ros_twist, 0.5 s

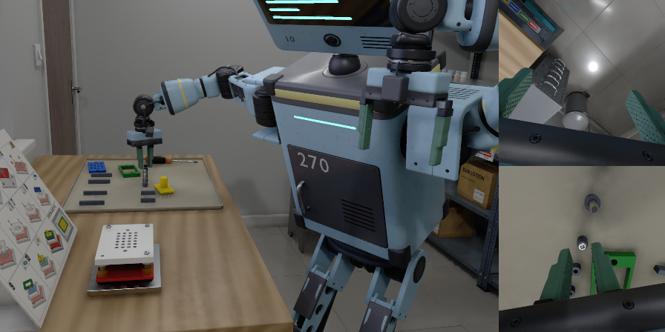R 149 -747 53, -1 1 -100, 99 -12 -1, 23. L 331 277 338, 0 0 -100, 0 100 0, 110. Base. Camera 994 616 491, -68 -68 -26, -72 70 5

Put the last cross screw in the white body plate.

right_twist: {linear: {x: -0.001, y: -0.001, z: -0.036}, angular: {x: 0.00, y: 0.00, z: 0.00}}
right_gripper: {position: 0.023}
left_twist: {linear: {x: 0.000, y: 0.000, z: 0.000}, angular: {x: 0.00, y: 0.00, z: 0.00}}
left_gripper: {position: 0.110}
cmd_vel: {linear: {x: 0.000, y: 0.000}, angular: {z: 0.000}}
